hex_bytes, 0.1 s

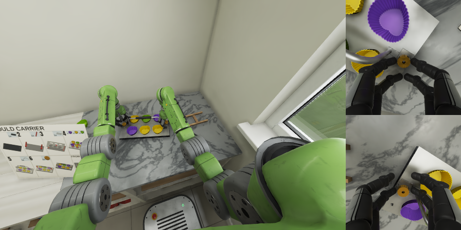R -36 637 474, 0 100 0, -82 0 -57, 33, tips 18 -25 147, 18 24 147, -18 23 147, -18 -24 147. L -344 638 486, 0 100 0, -83 0 -56, 27, tips 18 22 146, 18 -21 146, -18 -8 142, -18 9 142. Base. Head -17 49. Camera 678, 0 76 65, 100 0 0

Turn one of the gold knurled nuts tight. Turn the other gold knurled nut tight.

7FC7D38007F47F75B7BDE80080080080080080080080080080080080080682C7F78017FF5BEC428008008008008008008007CD80A80082D80C800800800800800
